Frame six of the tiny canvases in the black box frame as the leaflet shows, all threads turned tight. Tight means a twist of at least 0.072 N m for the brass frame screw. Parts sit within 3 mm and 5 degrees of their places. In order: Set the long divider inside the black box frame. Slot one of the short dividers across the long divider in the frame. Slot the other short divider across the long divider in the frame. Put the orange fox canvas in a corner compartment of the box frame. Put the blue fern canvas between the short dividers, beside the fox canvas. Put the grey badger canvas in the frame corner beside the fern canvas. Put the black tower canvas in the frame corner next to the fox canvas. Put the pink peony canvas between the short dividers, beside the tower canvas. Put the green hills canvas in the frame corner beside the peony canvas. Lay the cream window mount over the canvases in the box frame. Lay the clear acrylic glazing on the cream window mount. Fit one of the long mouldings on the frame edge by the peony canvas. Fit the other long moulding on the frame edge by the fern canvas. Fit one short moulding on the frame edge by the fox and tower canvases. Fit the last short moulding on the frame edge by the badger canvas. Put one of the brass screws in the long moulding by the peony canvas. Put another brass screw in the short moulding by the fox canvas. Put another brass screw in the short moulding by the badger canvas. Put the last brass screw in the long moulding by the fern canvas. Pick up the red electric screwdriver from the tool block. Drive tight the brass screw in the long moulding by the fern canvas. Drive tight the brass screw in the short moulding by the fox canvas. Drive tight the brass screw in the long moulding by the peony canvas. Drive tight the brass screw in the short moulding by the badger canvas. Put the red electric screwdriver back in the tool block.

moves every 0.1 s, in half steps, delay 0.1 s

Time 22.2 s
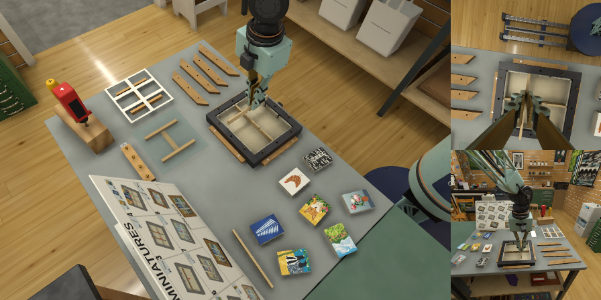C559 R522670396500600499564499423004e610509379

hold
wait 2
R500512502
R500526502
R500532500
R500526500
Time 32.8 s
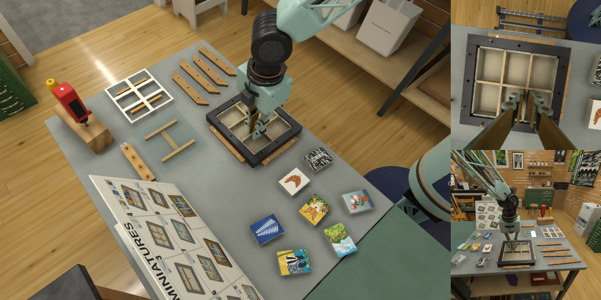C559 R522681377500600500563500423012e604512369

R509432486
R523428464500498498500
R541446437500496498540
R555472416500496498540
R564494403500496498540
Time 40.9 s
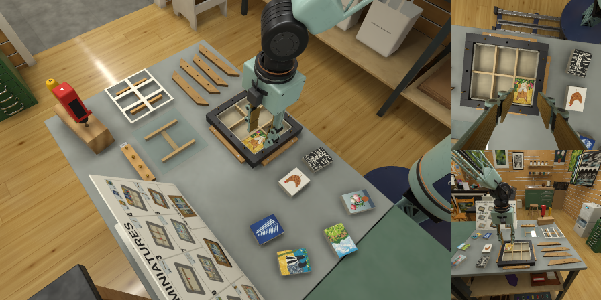C559 R525668364500600500562500422059e612505363

R505492378500512498500
R504498374500510498500
R504500374498510498500
R504500374498510500500
R504500374498512500500
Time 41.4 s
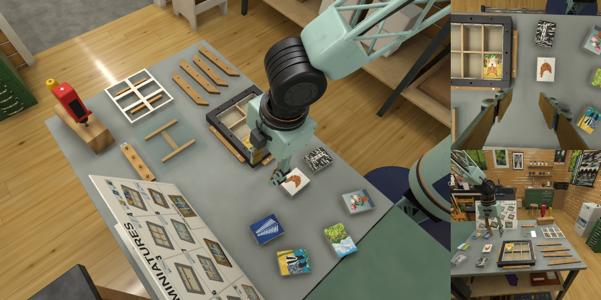C559 R526666333500600501554501416068e614504346

R503502376496512501500
R503504380496510499500
R504518401496508499500
R501540434
R501542469496502501500
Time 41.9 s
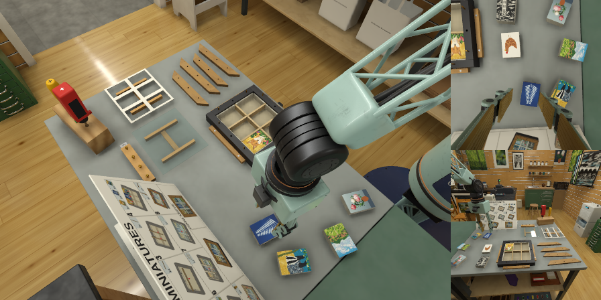C559 R527668303500600502546501411068e614507329

R500524490
hold
R500500502
hold
hold
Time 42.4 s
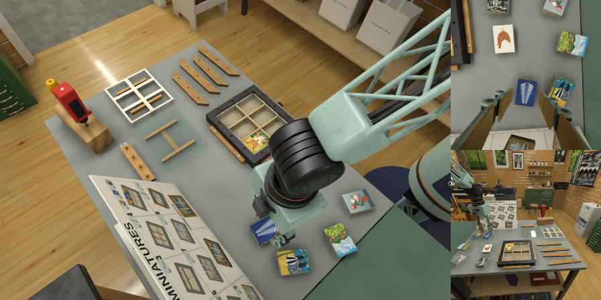C559 R527673301500600500546500411068e611509327

R500518500500500500496
R500536500
R500544498
R500534500
R500518500
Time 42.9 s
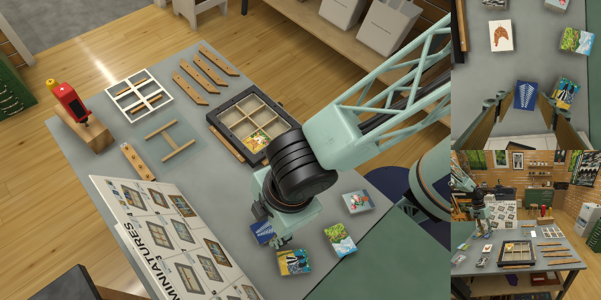C559 R527679301500600500546500411064e608512326

hold
hold
R500500500498500500485
hold
hold
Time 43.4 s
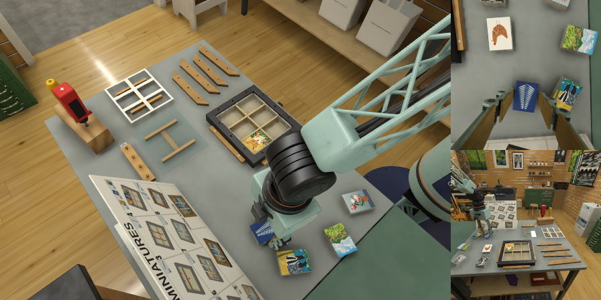C559 R527681301500600499546500411063e607513326

hold
R500500500
hold
R500500500500500500493
hold
R500500500500500500504
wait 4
R500470500
R500438502
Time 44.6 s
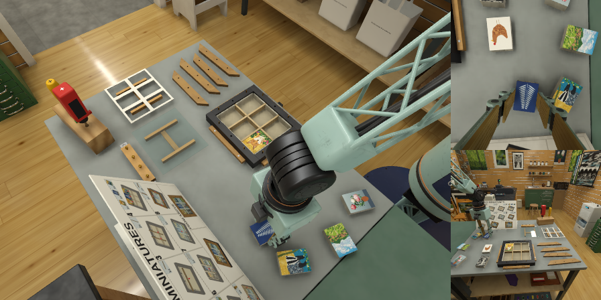C559 R527681301500600499546499411053e607513326

R499414513
R495420530502498498500
R488438564502496498500
R483462596500494498500
R481486615500492498500
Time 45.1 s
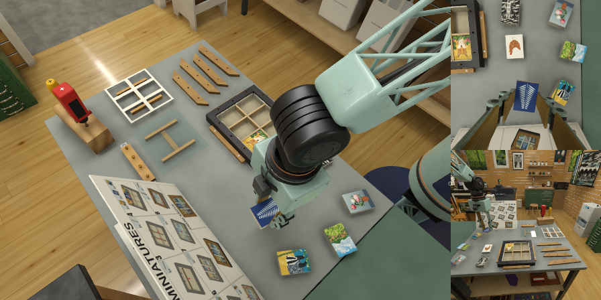C559 R526662310499600500548500412053e616505332

R480496619502490500500
R480500619502490500500
R481500621504492501500
R481502621504492501500
R480502619504492501500
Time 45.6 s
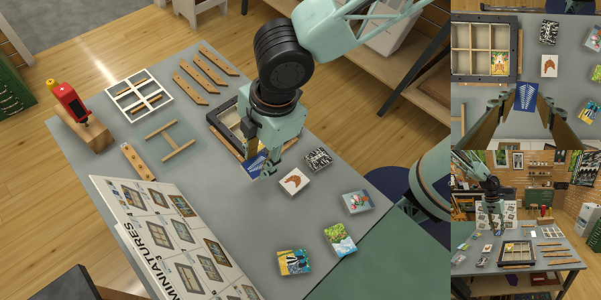C559 R520661341500600498555498417053e613504349

R479502622502490502500
R480502619502490500500
R482506617504492501500
R481514605504492501500
R488534574
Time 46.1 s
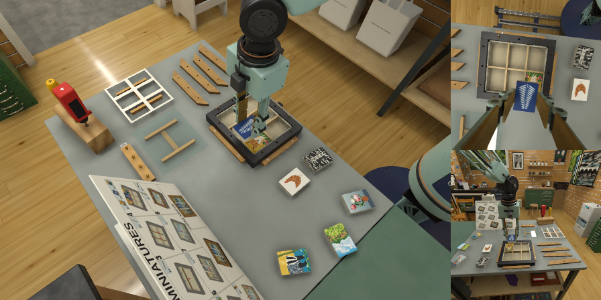C559 R515662372500600498562498421053e610507365

R493548541
R497538515
hold
R502500498502498502500
hold
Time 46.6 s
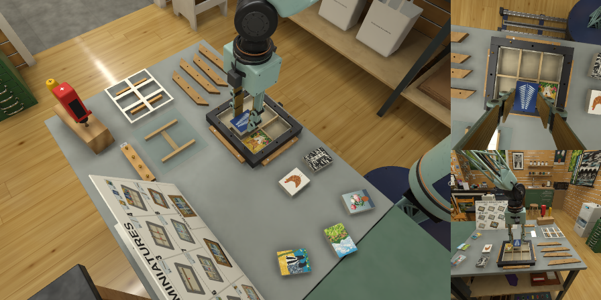C559 R514669380500600499563500422053e606511371

hold
hold
R500514500
R500526500
R500532500
R500528500
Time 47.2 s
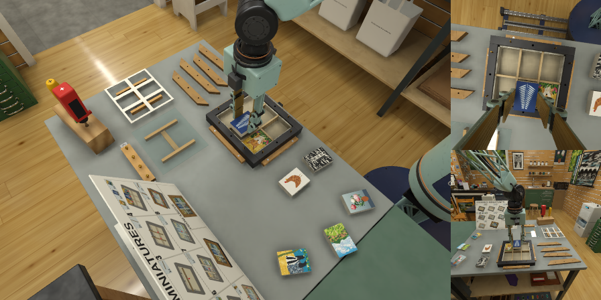C559 R514672380500600500564500423053e604512370

R500524500
R500522500
R500512500
hold
hold
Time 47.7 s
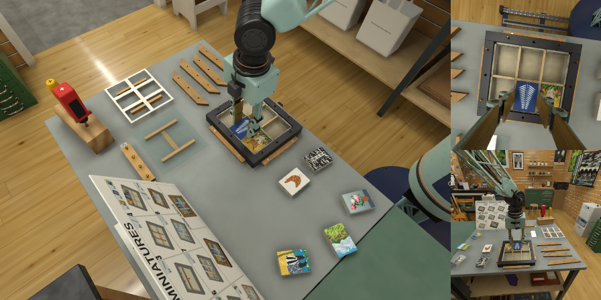C559 R514677380500600500564500423053e602514371

R500502500500500500510
R500502500500500500505
hold
hold
hold
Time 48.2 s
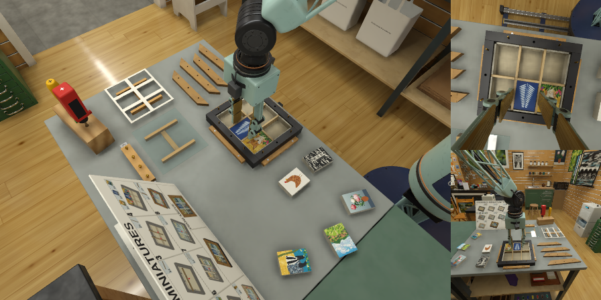C559 R514678380500600500564500423064e602514371

hold
R502484498
R501454496
R507434478500504500500
R516438445500510500500
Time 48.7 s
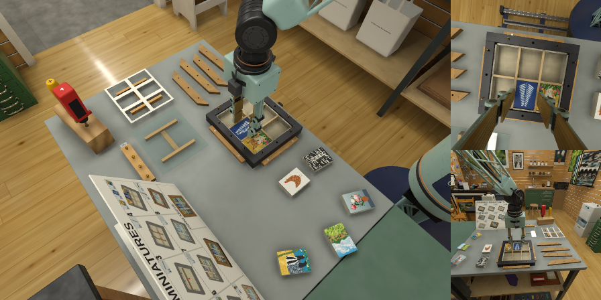C559 R514674380500600500564500423059e604512370

R527460412500514498509
R532480390500516498500
R534496381500518498500
R536500379500520498500
R536500381498520498500
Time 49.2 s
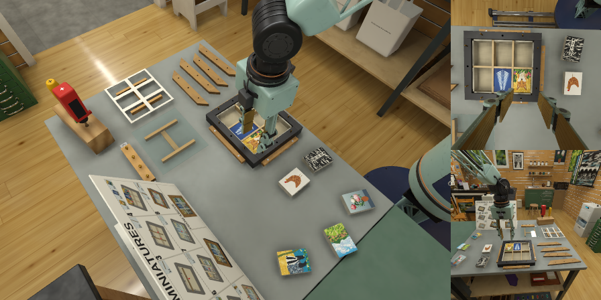C559 R521664357499600500553501415068e612504358

R536500379498520498500
R536500379498518498500
R536500379498518498500
R536500381495518497500
R536500379495520497500
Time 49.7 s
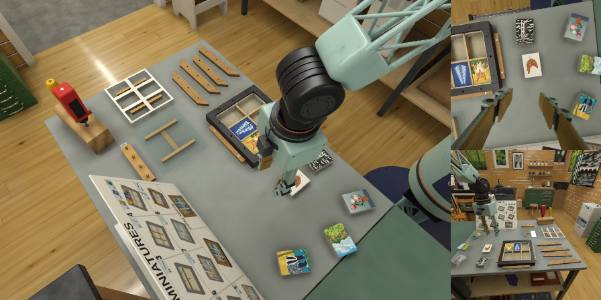C559 R530664326499600502537502407068e618501341

R536500379496520499500
R538500379496518499500
R537504383496518499500
R532512388498518498500
R527528410498514498500
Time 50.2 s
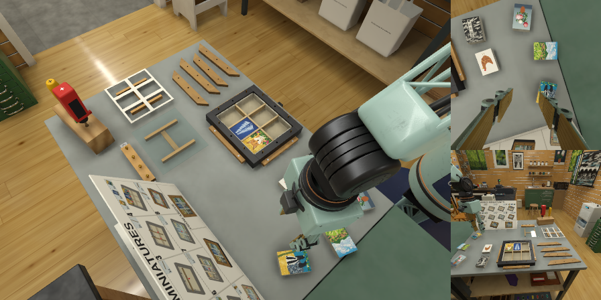C559 R540664295499600501520501402068e623501324

R516546443496508499500
R507546476
R500526492
R500506500496500499500
hold
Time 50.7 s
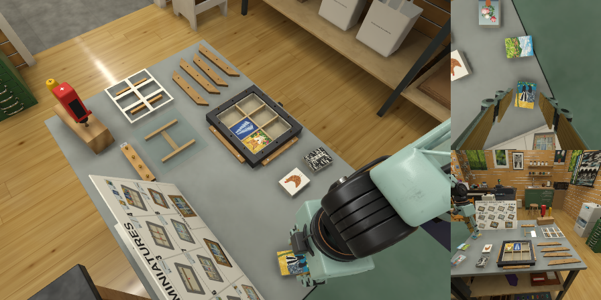C559 R544673281500600501513501401068e621505315

hold
R500520500500500500496
R498538500
R498544500
R500532500
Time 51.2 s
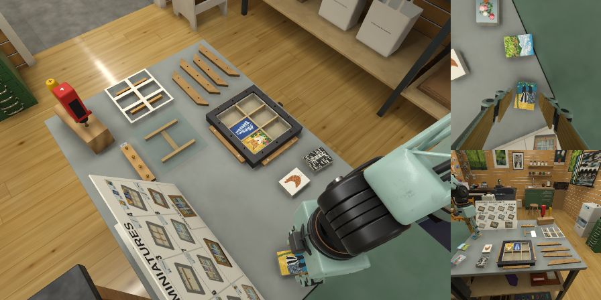C559 R543676281500600500513500401065e618507315

R500518500
hold
hold
R500498500498500500485
hold
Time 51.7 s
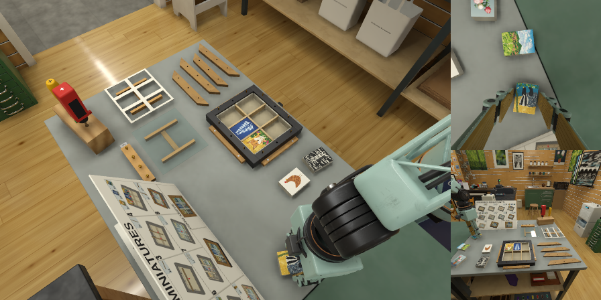C559 R543681281500600500513500401064e616509314

hold
hold
hold
hold
R500500498502500500493
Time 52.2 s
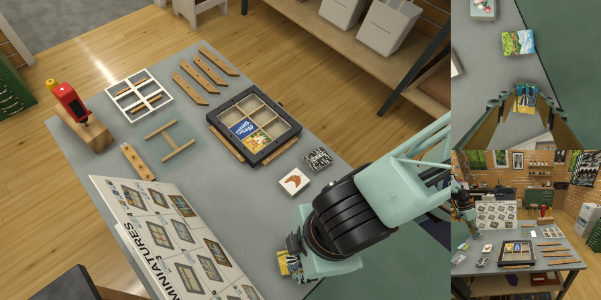C559 R543681281500600499513499401054e616509315

hold
R500500500500500500504
hold
hold
hold
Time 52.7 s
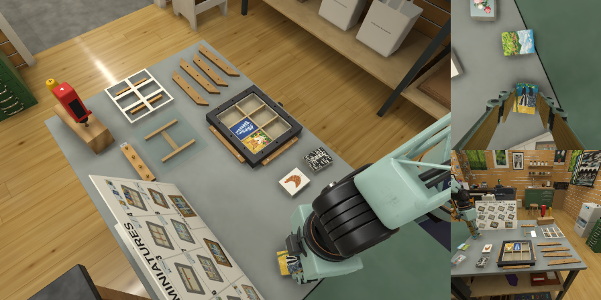C559 R543681281500600499513499401053e616509314

hold
R500470500
R500438502
R498412511
R491416525500498500500
R480434556502492498500
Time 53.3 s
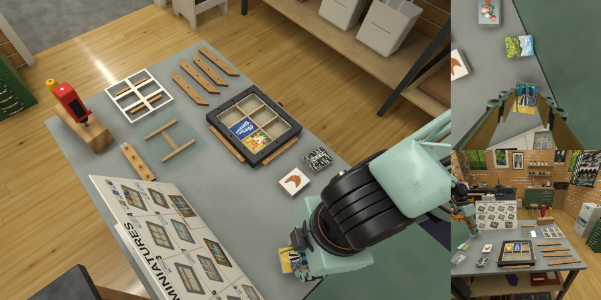C559 R543670282499600499513499401053e622504317

R469456587502488498500
R461484609502484498500
R461494618500484500500
R459502618502484502500
R461502618504484501500
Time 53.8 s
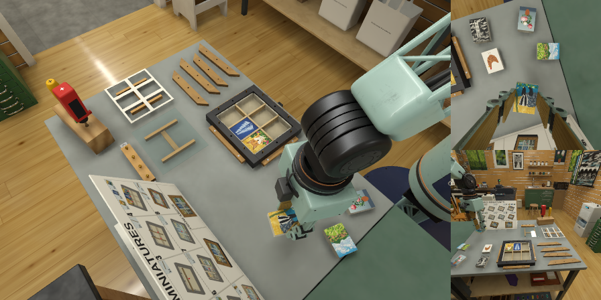C559 R535660304500600498524498403053e622500331

R461502618504484501500
R459500618504484501500
R459502618502484502500
R459504618504484501500
R459502618504484501500
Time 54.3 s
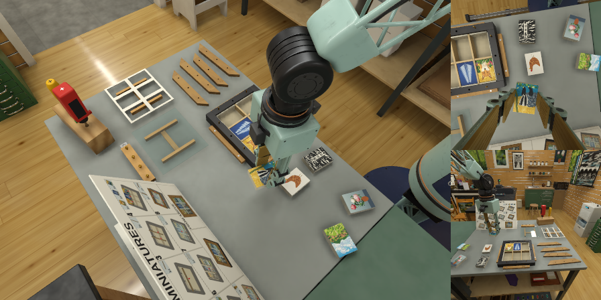C559 R525660334501600498539498408053e616502347

R459500616504484501500
R459502618503484503500
R459504618503482503500
R459502618503482503500
R459502616504484501500
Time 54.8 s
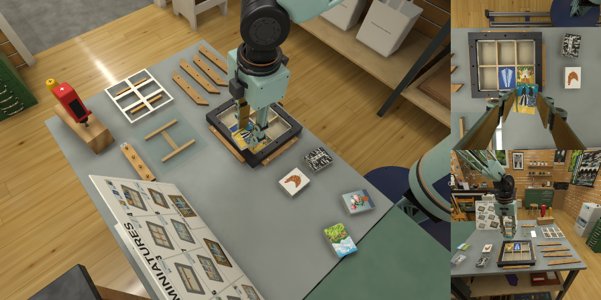C559 R515660365501600498552498415053e610507363

R462510611504486501500
R465522600504486501500
R477540569503490503500
R486552536
R495538513
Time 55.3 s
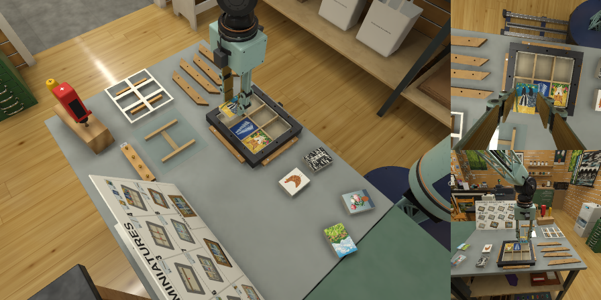C559 R506664391501600498563497422053e602515377

R498514502
R502498498
R500500498502500500500
R500502500
hold
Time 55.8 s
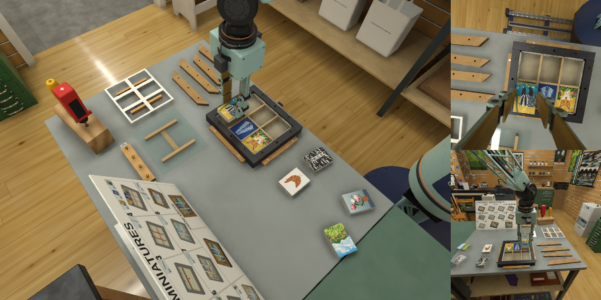C559 R505669393500600500563500423053e601516377

hold
hold
R500510500
R500520500
R500528500
R500524500
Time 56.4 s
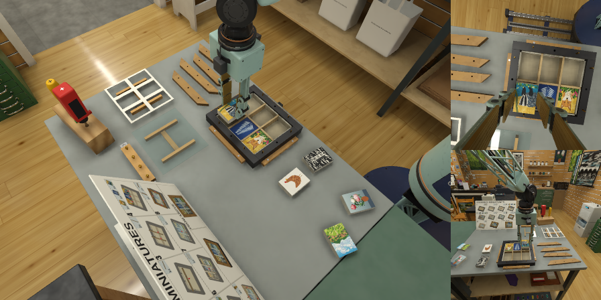C559 R505671393500600500563500423053e600517377

R500522500
R500518500
R500512500
hold
hold
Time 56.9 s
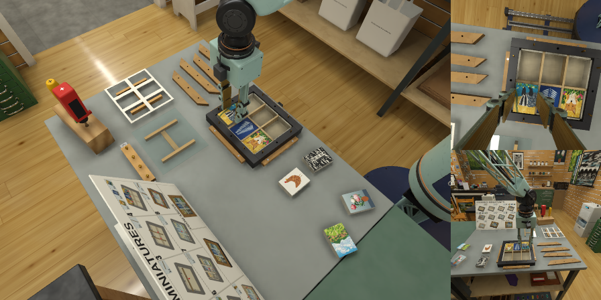C559 R505676393500600500563500423053e598520378

R500502500500500500510
R500502500498500500505
hold
hold
hold
